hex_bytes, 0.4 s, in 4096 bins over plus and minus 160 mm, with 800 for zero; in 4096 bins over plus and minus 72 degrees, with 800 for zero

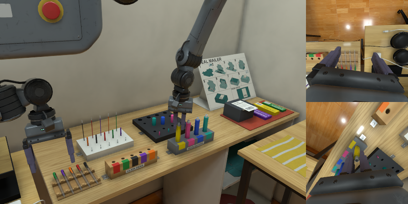R 118 506 911, 0 100 0, -99 0 15, 20. L -275 454 588, 15 97 -19, -93 7 -37, 94. Base. Camera 624, 1 40 92, 100 -2 0

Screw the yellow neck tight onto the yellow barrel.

8008058027FF7FEB5BA1B800800800800800800000800800800
